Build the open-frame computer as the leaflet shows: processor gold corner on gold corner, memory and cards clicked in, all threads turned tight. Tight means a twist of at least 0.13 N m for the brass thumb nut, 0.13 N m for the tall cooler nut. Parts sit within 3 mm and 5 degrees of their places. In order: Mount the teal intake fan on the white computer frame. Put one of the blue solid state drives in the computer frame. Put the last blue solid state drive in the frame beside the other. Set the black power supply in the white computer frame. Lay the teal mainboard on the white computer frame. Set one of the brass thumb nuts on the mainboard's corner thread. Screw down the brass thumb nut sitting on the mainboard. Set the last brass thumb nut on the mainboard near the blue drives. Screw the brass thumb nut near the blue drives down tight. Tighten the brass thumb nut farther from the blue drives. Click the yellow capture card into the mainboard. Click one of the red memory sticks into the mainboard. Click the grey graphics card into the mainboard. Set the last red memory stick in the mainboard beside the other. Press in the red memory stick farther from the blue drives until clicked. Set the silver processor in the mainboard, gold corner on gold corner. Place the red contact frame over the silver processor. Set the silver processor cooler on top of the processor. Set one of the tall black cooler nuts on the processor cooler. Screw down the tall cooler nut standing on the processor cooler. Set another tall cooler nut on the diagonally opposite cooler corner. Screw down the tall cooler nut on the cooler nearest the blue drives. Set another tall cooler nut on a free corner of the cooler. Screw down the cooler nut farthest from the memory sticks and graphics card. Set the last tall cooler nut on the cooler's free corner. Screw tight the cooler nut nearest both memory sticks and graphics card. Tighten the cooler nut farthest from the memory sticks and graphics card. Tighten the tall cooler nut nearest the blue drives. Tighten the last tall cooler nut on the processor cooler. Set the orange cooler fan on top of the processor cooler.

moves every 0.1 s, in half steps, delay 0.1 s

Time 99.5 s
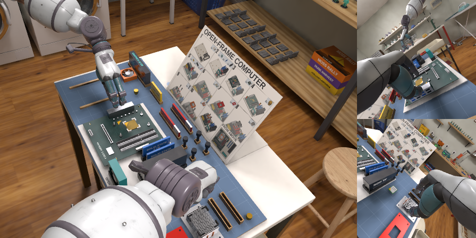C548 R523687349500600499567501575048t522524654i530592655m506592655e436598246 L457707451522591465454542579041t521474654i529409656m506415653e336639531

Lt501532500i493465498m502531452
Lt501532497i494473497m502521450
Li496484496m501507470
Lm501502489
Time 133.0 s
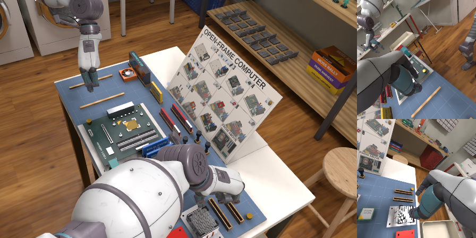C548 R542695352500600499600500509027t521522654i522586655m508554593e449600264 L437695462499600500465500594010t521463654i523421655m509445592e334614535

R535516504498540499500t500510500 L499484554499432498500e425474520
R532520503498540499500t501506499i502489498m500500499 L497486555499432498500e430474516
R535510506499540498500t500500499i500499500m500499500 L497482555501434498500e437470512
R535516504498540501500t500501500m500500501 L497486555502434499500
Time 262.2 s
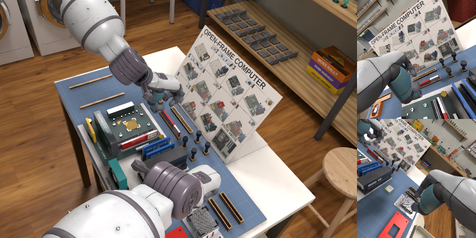C548 R525686346500600499573501568010t521536654i524579654m509554593e435601244 L505705443503600503419504441008t524462633i526422635m508446593e397606492

L521530508499498498500
L514534504499498498500
L507538502e507520490
L502538499e507516490
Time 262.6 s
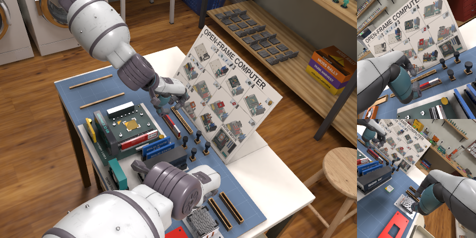C548 R525686346500600499573501568010t521536654i524579654m509554593e435601244 L508712444503600503420504441008t524462633i526422635m508446593e399612489

L500530500
L498524499
L500516500
L500512500
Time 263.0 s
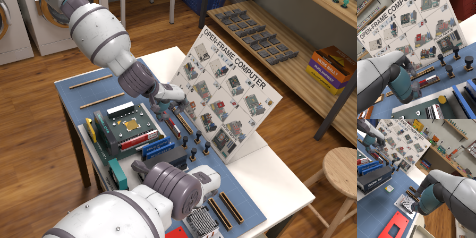C548 R525686346500600499573501568010t521536654i524579655m509554593e435601244 L508717444504600503420505441008t524462633i526422635m508446593e400615489

hold
hold
hold
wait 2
L498508501
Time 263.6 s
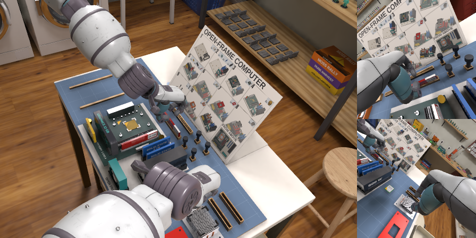C548 R525686346500600499573501568010t521536654i524579655m509554593e435601244 L508718444504600503420505441008t524462633i526422635m508446593e400615488

L499516502502498501500
L499522502
L500520500
hold
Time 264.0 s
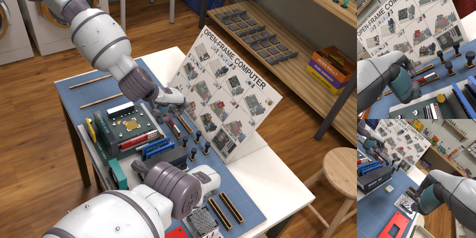C548 R525686346500600499573501568010t521536654i524579654m509554593e435601244 L508721445503600504420505440008t524462633i526422635m508446593e400617488

hold
hold
hold
Lt500497500i500501500
L500502500t500494500i500505500
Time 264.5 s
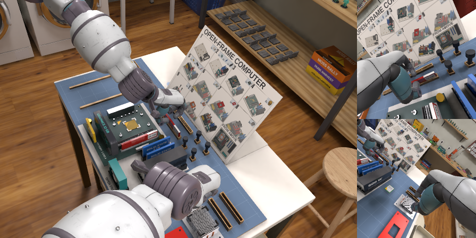C548 R525686346500600499573501568010t521536654i524579655m509554593e435601244 L508722444503600504420505440008t524462633i526422635m508446593e400618487

hold
Li500505500
Lt500498500i500505500
Lt500498500i500505500
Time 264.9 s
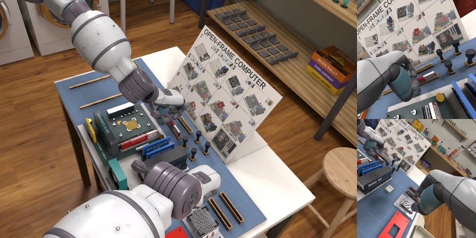C548 R525686346500600499573501568010t521536654i524579655m509554593e435601244 L508722444503600504420505440000t524456633i527428635m508446593e400618487

Lt500497500i500505500
Lt500496500i500505500
Lt500496500i500504500
Lt500500499i500501499
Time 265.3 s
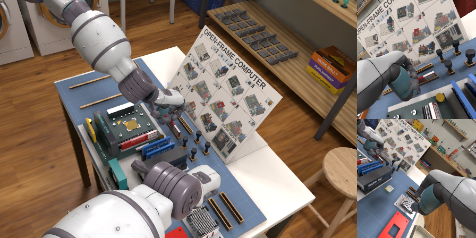C548 R525686346500600499573501568010t521536654i524579654m509554593e435601244 L508722444503600504420505440000t524454634i527432636m508446593e400618487

Lt501497498i501503498m500500498
Lt501495496i501506496m500501496
Lt501494497
Lt501493497i501507496m500500496
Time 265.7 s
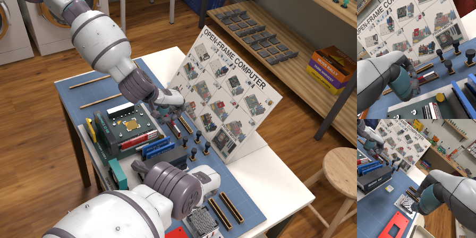C548 R525686346500600499573501568010t521536654i524579655m509554593e435601244 L508722444503600504420505440000t524454633i527432636m509446590e400618488

Lm500500496
Lm500500496
Lm500500496
L500498500
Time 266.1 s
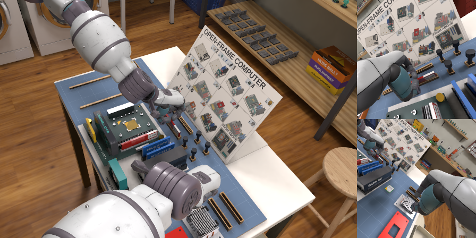C548 R525686346500600499573501568010t521536654i524579655m509554593e435601244 L508722444503600504420505440000t524454633i527432636m509446586e400618487

L500488500m500500496
L500474500e497480505
L498450501500498500500m500500496e496464507
L495436497500494500500e497458505
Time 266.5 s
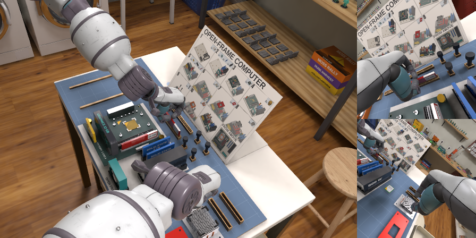C548 R525686346500600499573501568010t521536654i524579655m509554593e435601244 L508717444503600504420505440000t524454633i527432636m509446581e400614488

L486442489500480500500e503466495
L476462482500464500500m500498499e513482480
L465480475501448502500e523496464
L460488470501438502500e530504452
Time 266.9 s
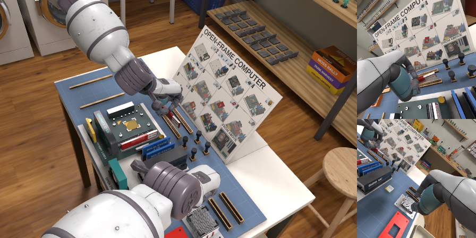C548 R524686346500600499573501568010t521536654i524579654m509554593e435601244 L503707442503600504437505422000t524454633i527432636m509444579e401609486

L456492465501434502500e534512444
L457490467502432501500e530516445
L455492467503432503500e528522446
L457490469501434504500e528526446
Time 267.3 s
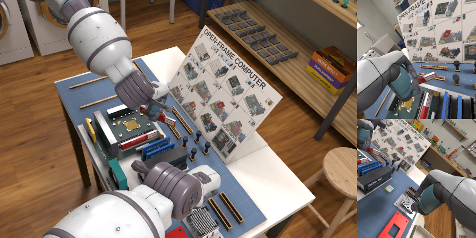C548 R525686346500600499573501568010t521536654i524579655m509554593e435601244 L495705435501600505475505403000t524454633i527432636m509444579e406611478

L457492469501434504500e521526452
L456492469501432504500e520524455
L457490467501432504500e519502453
L457492469501434504500e521474450
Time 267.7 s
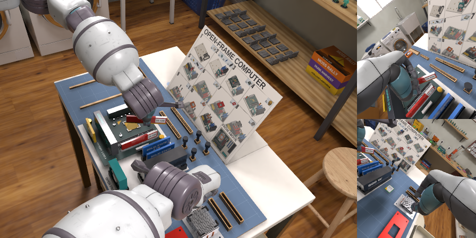C548 R525686346500600499573501568010t521536654i524579654m509554593e435601244 L485703428498600504529505404000t524454633i527432636m509444579e411616468

L465496475501444502500e518462455
L472510481501456502500e514470463
L484534488501474502500e509498472
L494554493501488502500e506540484
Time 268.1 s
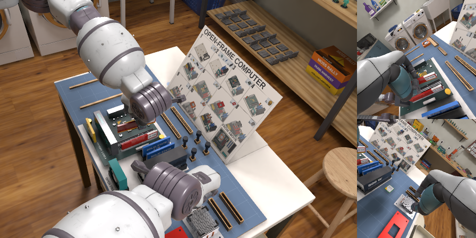C548 R524686346500600499573501568010t521536654i524579654m509554593e435601244 L479705424496600504557506418000t524454633i527432636m509444579e414610460

L498554499
L500538500499498502500
L500516500
hold
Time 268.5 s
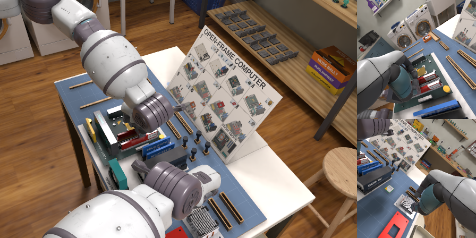C548 R525686346500600499573501568010t521536654i524579655m509554593e435601244 L479714424495600504559506420000t524454633i527432636m509444579e415618459

hold
hold
hold
L500506485500502494500e513432461
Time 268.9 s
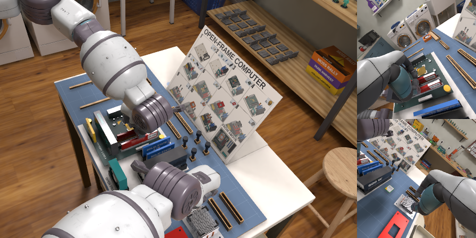C548 R525686346500600499573501568010t521536654i524579654m509554593e435601244 L478713424495600504559506420000t524454633i527432636m509444579e414618459

L501504489505498488500e519372422
L505492503505494488500e513388430
Le502452472
hold
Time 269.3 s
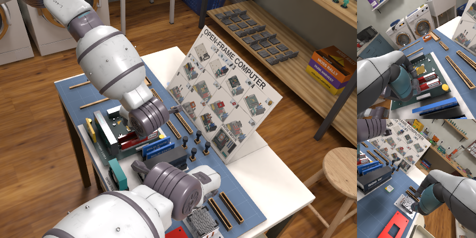C548 R524686345500600499573501568010t521536654i524579654m509554593e435601244 L479714422501600506561504421000t524454633i527432636m509444579e417599448

hold
hold
hold
hold
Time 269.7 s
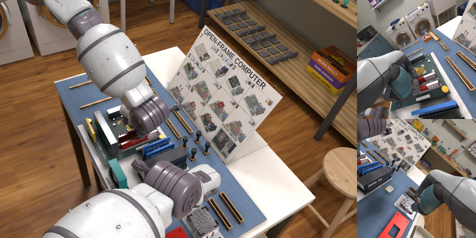C548 R525686347500600499573501569010t521536654i524579655m509554593e435601244 L479714424501600506561504421000t524454633i527432636m509444579e417599448

hold
hold
L499504502499500498500e501494496
L498506501499502496500e499486496
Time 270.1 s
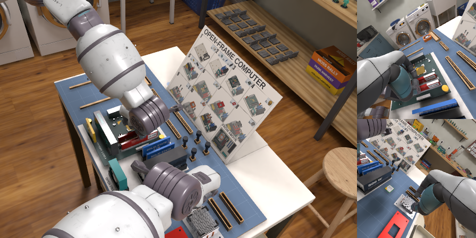C548 R525686346500600499573501568010t521536654i524579654m509554593e435601244 L479714423501600506561504421000t524454633i527432636m509444579e417599448

L498506499e501492496
L497510497498500499500e503500495
L500510500490500493500e494470502
L499508502479502485500e486440515
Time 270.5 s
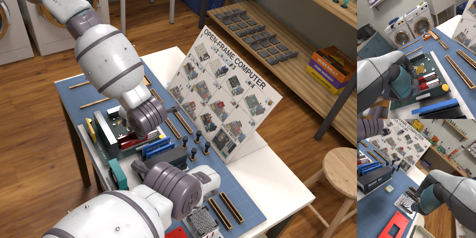C548 R525686346500600499573501568010t521536654i524579654m509554593e435601244 L479716423503600504561501421000t524454633i527432636m509444579e417597447

L497504503476502482500e480434525
L497500503477502484500e483450528
L499500502485502490500
hold
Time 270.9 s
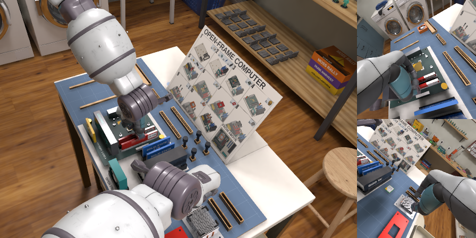C548 R524686346500600499573501568010t521536654i524579654m509554593e435601244 L479717423515598488559481421000t524454634i527432635m509444579e414586450

hold
hold
hold
Lt501497499i501503499
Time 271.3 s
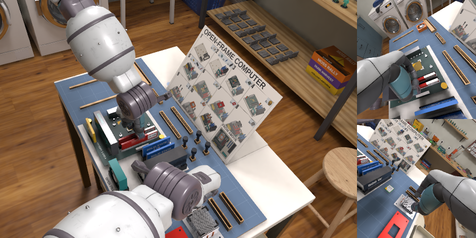C548 R525686346500600499573501568010t521536654i524579655m509554593e435601244 L479717423516598487558480421000t524454634i527433635m509444579e413585452

Lt500501500i500499500
hold
Lt500501500
Lt500503500i499496500m500501503
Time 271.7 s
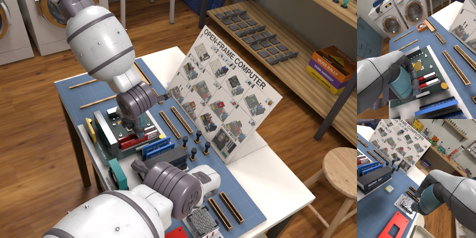C548 R525686346500600499573501568010t521536654i524579655m509554593e435601244 L479717423516598487558480421000t524455634i528432635m509444579e413585452

Lt500502499i499496500m500501507
Lm500500507
Lm500500508
Lt500499500m500501506
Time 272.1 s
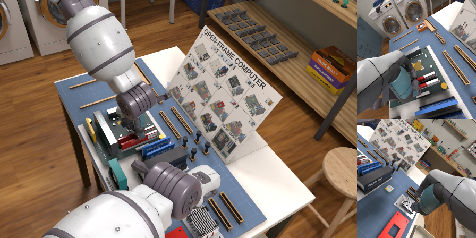C548 R525686346500600499573501568010t521536654i524579655m509554593e435601244 L479717423516598487558480421000t524457633i527428635m509445586e413585452

Lm500501505
Lm500500503
Lm500500502
hold
L500492500m500500501
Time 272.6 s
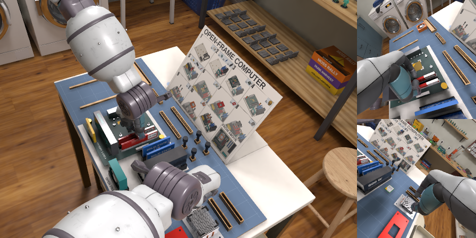C548 R525686346500600499573501568010t521536654i524579655m509554593e435601244 L479717423516598487558480421000t524456633i527428635m509446592e413585452

L498482501
L498474501502508499500e493484510
L498474501508522498500e492490517
L500478500513538496500e492498523
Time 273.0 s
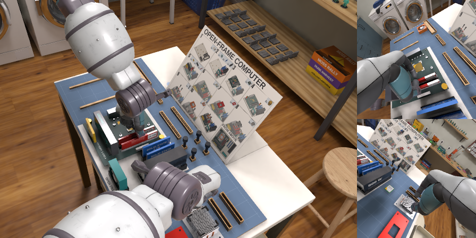C548 R525686346500600499573501568010t521536654i524579655m509554593e435601244 L479713423516598488555481418000t524456633i527428635m509446593e412582454

L496488499517552495500e493512533
L498488499519560494500e490518545
L495492497521562494500e490530551
L498492499521562492500e488538558
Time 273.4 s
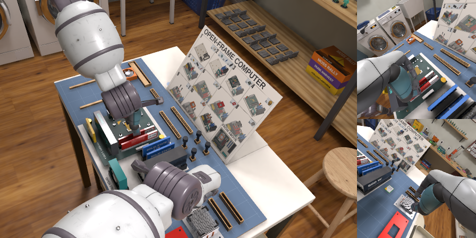C548 R525686346500600499573500568010t521536654i524579654m509554593e435600244 L478710423515599493524489404000t524456633i527428635m509446593e411584460

L498488499521564492500e483534561
L496490499521564492500e479538564
L496490499521564492500e476544567
L496492499521562492500e471548571
